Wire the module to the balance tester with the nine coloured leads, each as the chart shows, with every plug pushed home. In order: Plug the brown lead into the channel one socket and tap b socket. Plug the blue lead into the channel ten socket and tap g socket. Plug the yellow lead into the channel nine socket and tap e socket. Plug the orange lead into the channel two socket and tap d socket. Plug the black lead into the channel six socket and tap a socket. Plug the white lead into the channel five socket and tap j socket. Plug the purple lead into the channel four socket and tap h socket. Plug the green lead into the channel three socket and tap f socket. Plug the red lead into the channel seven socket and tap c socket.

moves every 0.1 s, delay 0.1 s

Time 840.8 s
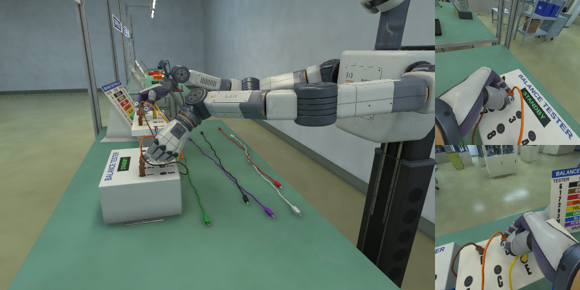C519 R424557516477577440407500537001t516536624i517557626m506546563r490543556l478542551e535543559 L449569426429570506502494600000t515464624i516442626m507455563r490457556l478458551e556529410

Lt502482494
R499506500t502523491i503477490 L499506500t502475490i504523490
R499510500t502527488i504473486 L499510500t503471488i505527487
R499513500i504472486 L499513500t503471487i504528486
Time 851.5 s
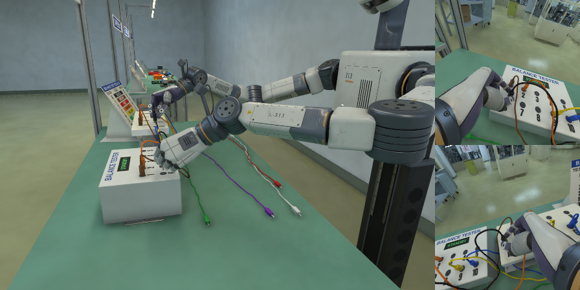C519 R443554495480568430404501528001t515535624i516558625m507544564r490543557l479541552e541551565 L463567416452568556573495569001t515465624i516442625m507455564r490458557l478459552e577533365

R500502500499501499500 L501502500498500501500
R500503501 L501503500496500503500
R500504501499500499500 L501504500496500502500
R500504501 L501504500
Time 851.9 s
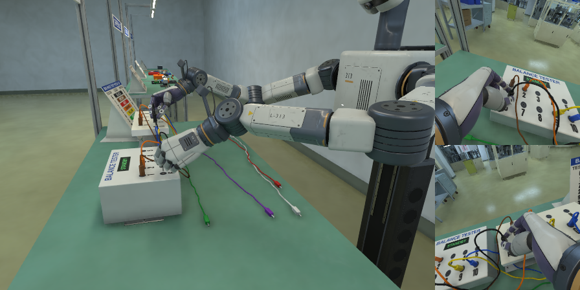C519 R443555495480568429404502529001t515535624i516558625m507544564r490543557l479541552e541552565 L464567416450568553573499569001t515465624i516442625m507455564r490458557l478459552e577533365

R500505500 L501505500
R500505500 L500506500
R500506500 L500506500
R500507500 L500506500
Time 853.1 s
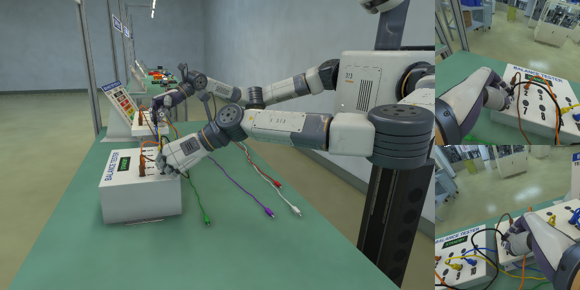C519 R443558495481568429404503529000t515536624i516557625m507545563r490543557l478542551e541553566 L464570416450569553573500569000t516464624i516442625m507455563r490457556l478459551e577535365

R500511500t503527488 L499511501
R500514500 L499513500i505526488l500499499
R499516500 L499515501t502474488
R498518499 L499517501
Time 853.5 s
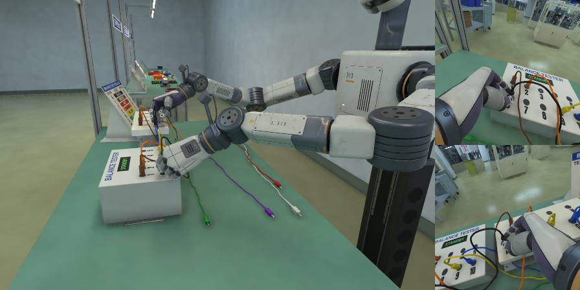C519 R443559495480567428404502529000t515537624i516557625m507545563r490543557l478542551e542554566 L464572416449568553573501569000t517463624i516443625m507455563r490457556l478458551e577536366

R498518498 L498517501
R499516499 L499515500
R498517499
L498515501
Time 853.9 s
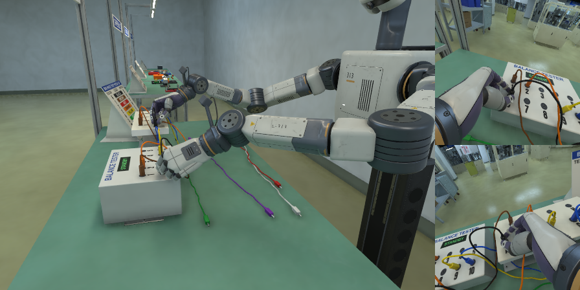C519 R443560495479566428404501529000t516537623i517558625m507545563r490543557l478542551e542555566 L464573416449568553573501569000t517462623i517442625m507455563r490457556l478458551e577538366

hold
Lt500476490i505527487
Lt501475489
R498516498
R498511498 L499511500
R498505498t502526489i505473487r500500499 L499505500t501479491i505524489e500495499
R498502499t501520492i503478490m500499502r500500501l500499501 L498502501t500491497i502510497
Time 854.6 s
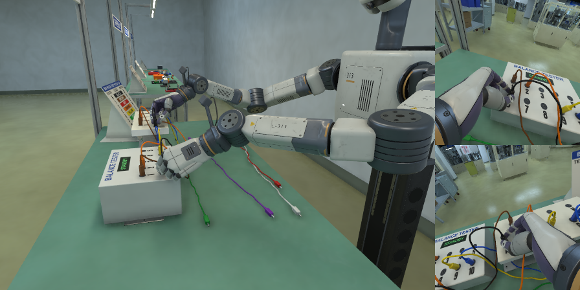C519 R443560495479567428404501529000t517537623i517558625m507545563r490543557l478542551e542555566 L464573416449568553573501569000t517462623i516442625m507455563r490457556l478458551e577538366

R499500500t500507498i501492497m500497504r500498504l501498503 L499500500t500501500i500499500
R502492506t499495500i498505500m499499509r500498508l501498507 L504493497t501502500i500497500
R506481514501500500500t498492501i496508500m499501508r500499505l500499505e503489514 L510484494499500499500t501504500i499495500
R515472529506498501500t499491501i498507500m499501507r500500503l500499503e507482526 L521475491494501497500t500506500i499495499m500501504r500502503l500502503
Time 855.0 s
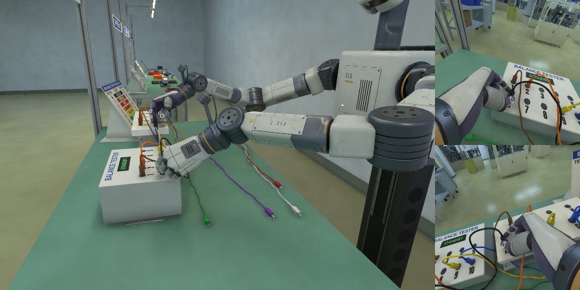C519 R443559496481568429404503529002t515534624i516560625m506543569r490541562l479540556e542554566 L465571415450569553573500569003t517465624i516440626m507455563r490457556l478458551e578536365

R526472541513495501500t500494500m500499503r500500503l500500502 L533471492488503494500t498506501r500503504
R534480549520493502500t500498500i499501500m500500501r500500502 L542477494482505490500i500498500m500501508r500502507l501502506
R538491551524491502500t500501500i500499500m500500501r500500502l500500502 L545487498479506488500l500500504e511470488
R540501549526490501500t500501500r500499501 L546497501477507486500t499500500r500500504l501500502
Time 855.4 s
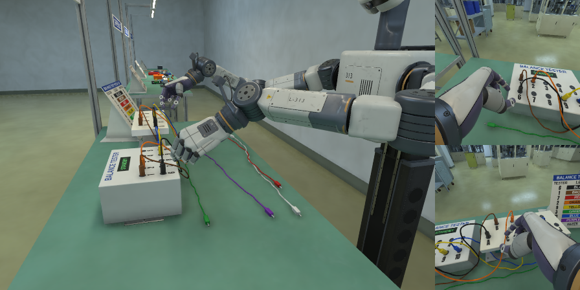C519 R454549514483580443403495523012t515528624i515565625m506544573r490541565l479540558e547547579 L479562412459582541576505565011t516471625i515435625m507457569r490460561l478460555e583527359

R541507548527490501500 L547503504477507486500m499500502r500500502l500500502
R543512547527490501500 L548508506477506486500m499500502r500500502
R543514546527490502500 L547510506477506487500m500500502r500500502e498482503
R544518545528490502500 L547512507476506486500m500500502l500500501e494482507
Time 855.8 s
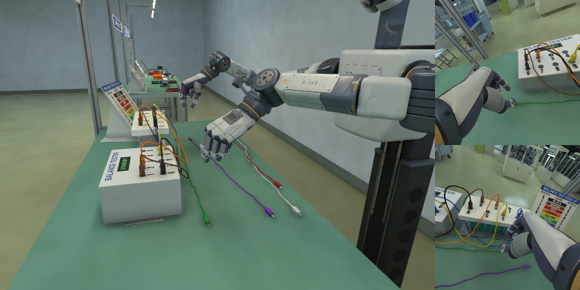C519 R471553535486596474401487506010t515529624i515565625m506544574r490540566l478539559e559539595 L499564412478596515582510556010t515471624i515435625m506457572r490460565l478460558e585518356

R543520543527490502500 L546513507476506486500e490485511
R544522543527490501500 L546514508476506486500l501500501e488488512
R544523542527490501500 L546515508477507486500e486489515
R544526540527490501500 L546517507477506486500e483493518
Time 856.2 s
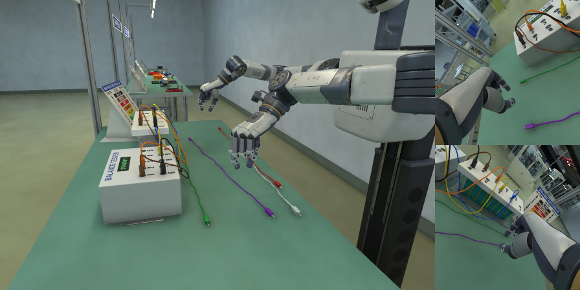C519 R488561554484598510402485487010t515529624i515564625m506544574r490540566l478539559e578530608 L518569414496599484588511546010t515471624i515435625m506457574r490460566l479460559e582512360

R544528540527491502500 L546519507476506486500l500501501e479490524
R543531539526491502500 L545521507476506487500e476480532
R542534538526491502500 L544523507476506487500e473471543
R537536534525491501500 L540526506477506487500e471475553
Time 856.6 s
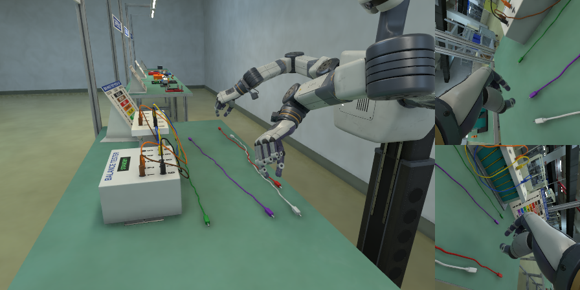C519 R506572571477587543405490469010t515529624i515564625m506544574r490540566l478539559e596514614 L537577415510588453594508534010t515471624i515435625m506457574r490460566l479461560e575507369

R532537530522492501500 L536528504479505487500e473490551
R523535523517494501500 L526529502484504490500e478508540
R515532516511496501500 L516528501489503493500e483518528
R507525509506498500500 L508523500494502496500
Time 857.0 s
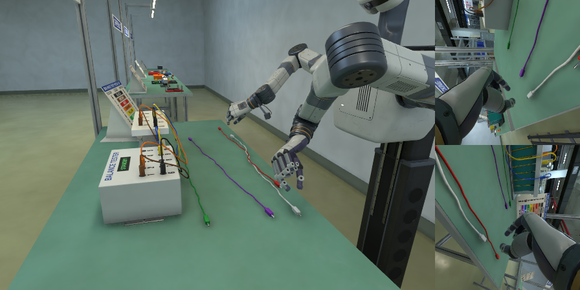C519 R517586584470571563409499458010t515529624i515564625m506544574r490540566l478539559e603506614 L550587416518570431596501527010t515471624i515435625m506457574r490460566l479461560e564503387

R502518504 L503517500
R500511501 L500510500
R500506500 L499505500
hold
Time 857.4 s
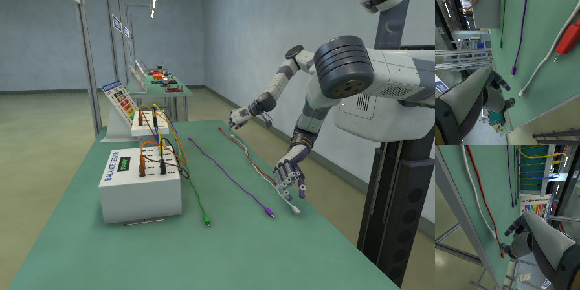C519 R519593585469569565410500457010t515529624i515564625m506544574r490540566l478539559e600509614 L551593416519567429597500526010t515471624i515435625m506457574r490460566l479461560e561508392

L500501500
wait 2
R498508497499502500500 L501508499500502501500
R496515495498504500500 L503515499500503501500
R497518495 L502518499500503501500
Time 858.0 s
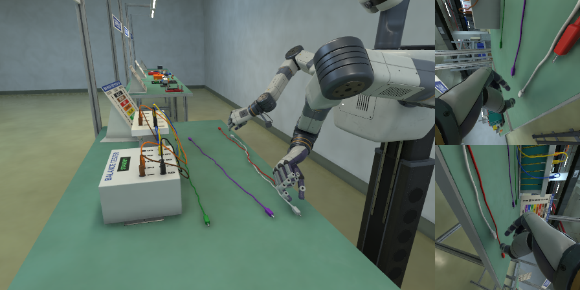C519 R518594585470570565409500458010t515529624i515564625m506544574r490540566l478539559e599510614 L551594416518568429597500525010t515471624i515435625m506457574r490460566l479461560e561509392

R499515498 L500515500
R500512500 L500512500
R500508500t500505500i500495500 L500508500t500495500i500505500
R500504500 L500505500
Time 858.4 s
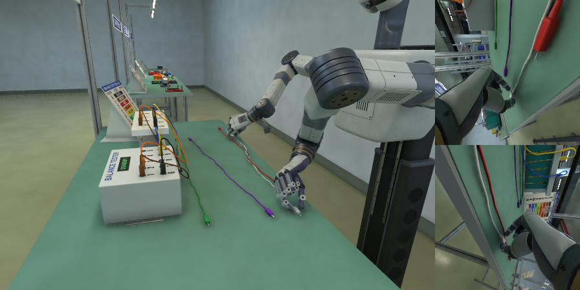C519 R518600584472571565408500461010t515529624i515564625m506544574r490540566l478539559e595515614 L552600415516568428597501522010t515471624i515435625m506457574r490460566l479461560e560514393

R500502500501500501500i500495500 L500502500499500499500t500495500i500505500
R500501500502500501500t500504500i501494500 Lt500495500i500505500
Rt500504500i501495500 Lt501495500i501506500
Rt500502500 Lt500495500i501506500
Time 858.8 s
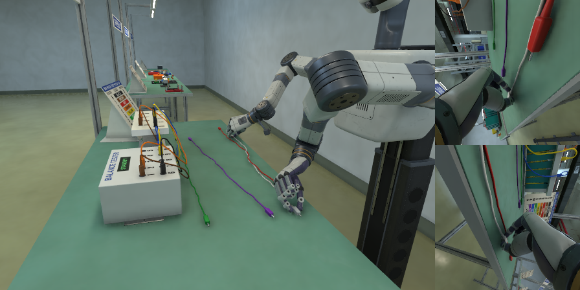C519 R518601584471569566408499461003t515533624i516559626m506544574r490540566l478539559e595517614 L552602415516567427597501522003t515466625i515440626m506457574r490460566l479461560e560515394

Rt501504499i501494498m500500499 Lt501496498i501505498
R500497500t501509497i502490496m500500497r500501498l501500498 L500498500t501490497i502511496m500500498r500500498l500499498
R500493500t501514495i502486494r500500497 L500493500t502485494i503516493m500500497r500500497l501500497
R500483500t501509497i501492497m500500497l501501497 L500483500t501489496i502511496l501499497e503487499
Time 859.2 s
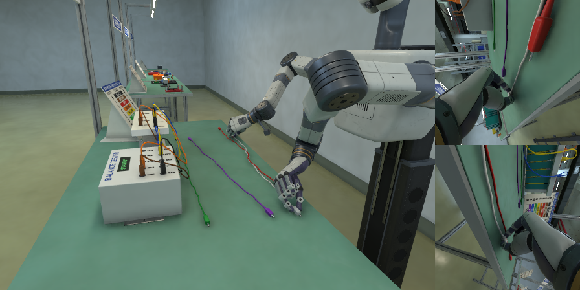C519 R518601584471569566408499461002t515534625i516557626m506544574r490540566l478539559e595517614 L552601416516567427597501522001t515465625i516441626m506457574r490460566l479461560e560515394

R500478499t501506498i501494498m500500497r500500497 L501478500t501493498i501507498m500500497r500500497l501499497e504481497
R501483500i501494498m500500497r500500497l500500498 L501483500499500500500m500500497r500500497
Rm500500497l500500498 Lm500500497l500500498
Rm500500497r500500497l500500498 Lm500500497r500500497l500500498
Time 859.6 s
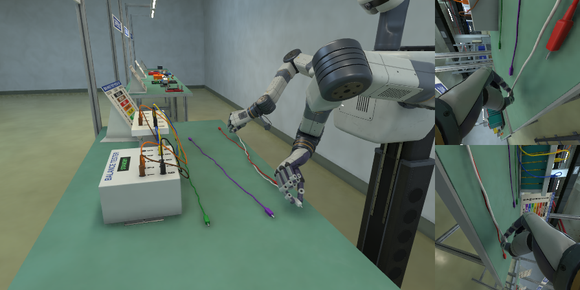C519 R518594584471569566408499461001t515534624i516557625m506544570r490540562l479540556e598513614 L552594415516567427597501522000t515465624i516442626m506457570r490460562l479460556e561509393

hold
R499500500m500500497l500501498 Lm500500497r500499498l500499498
Rm500500497r499501499
hold
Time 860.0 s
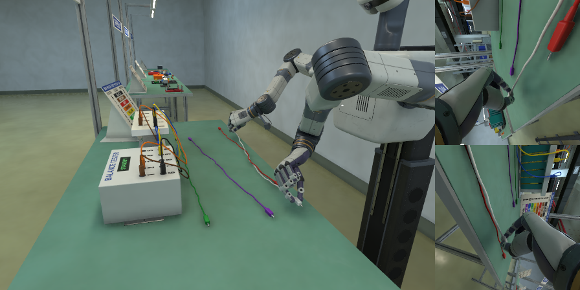C519 R518594584471569566408500461001t515534624i516557625m506544567r490540559l479540554e598513614 L552594416516566427597501522000t515465624i516442626m506456567r490460559l479460553e561509393

Lm500499499r499499499
R499495500498501500500r500501499 L498494500502499501500
R498484500494502500500 L496482500505498502500
R494472500489504499500 L490468502510497505500
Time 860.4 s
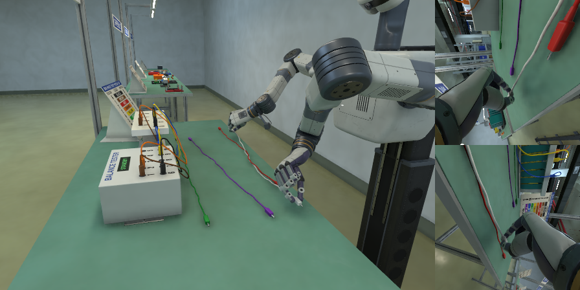C519 R517594584472570566408499461001t515534624i516557625m506544564r490541558l478541553e598512614 L552594416516567427597501523001t515465624i516442626m506456565r490458558l479459553e561509392

R489462499484505498500 L480458506515496508500
R481458497479507498500 L469456510518494509500e521470475
R474456496477508499500e510494500 L459457513520494510500
R467457495476508499500e501504501 L452461516521494510500
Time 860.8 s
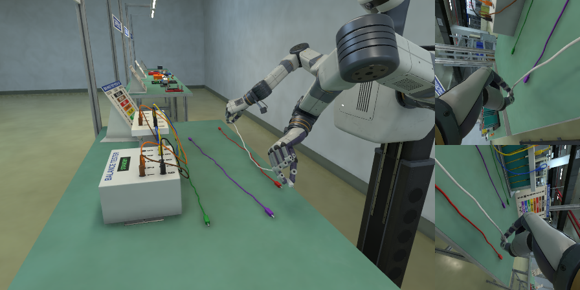C519 R513580583477583552405494468001t515534624i516557625m506544564r490542558l478541553e604505614 L544579418513581442596505529001t515465624i516442626m506455565r490458558l478459553e568498383

R464460494475508498500 L449466518522494511500t501492497i501508497r500499499
R463463493475508498500 L448470518522493511500t501490497i501509497m500500499l500500499
R461464492475508498500 L446472518522493511500t501489496i501511496r500499498
R460467491475508499500 L446475519522493511500t502487496i502512496l500499499e498505500
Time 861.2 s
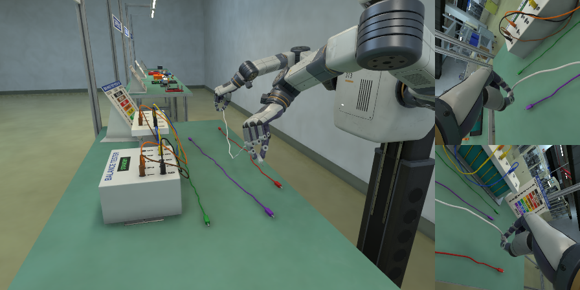C519 R500564579484596523402488483001t515534624i516557625m506544564r490542558l478541553e602509614 L524565426504595470591509540001t515465624i516442626m506455564r490458557l478459552e573494377

R459470492476508499500 L446478519522494511500t502485495i502513495m500500499e495507504
R458473492476508498500 L445480520522494512500t502484494i502515494e493510505
R456474491476508498500 L445482520522493512500e490513509
R454476491475509498500 L443483520522493512500i503515494e488515512
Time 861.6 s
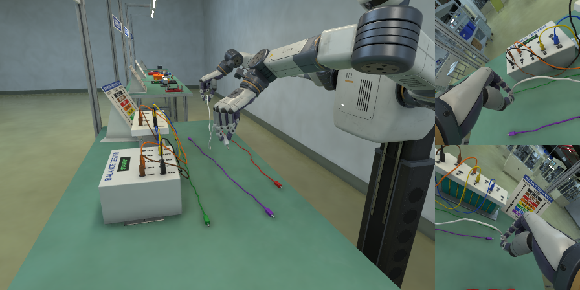C519 R483551575487599491401487499001t515534624i516557625m506544564r490542558l478541553e589521613 L501555435491600500586508551000t515464624i516442625m506455563r490457556l478458551e571497378

R454479491476509499500t501508498r500501499l500500499 L444485520521494511500t502485495e486515516
R454481491476508499500t501507498 L444486521522494511500
R453484490476508499500t501509497i501493497 L444488521522493511500
R452487489476509499500t501510497i502491497m500501499r500501499l500501499 L443491521522493512500
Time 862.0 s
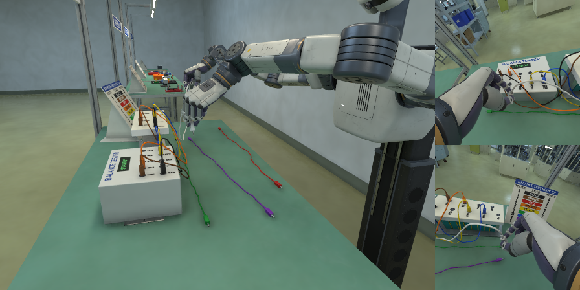C519 R465542570487590459401492514001t515534624i516557625m506544564r490542557l478541552e570532604 L478548444475593527580504560000t515464624i517442625m506455563r490457556l478458551e566503384

R450491489476509499500t501511496i502489496 L442492522522493512500e483520532
R451496490480508499500t501512496i502488496 L444496522519494510500e484517539
R454501490486506499500t502514495i502486495m500500499 L447499522513496507500
R458507490492504500500t502514495 L454508521508497505500
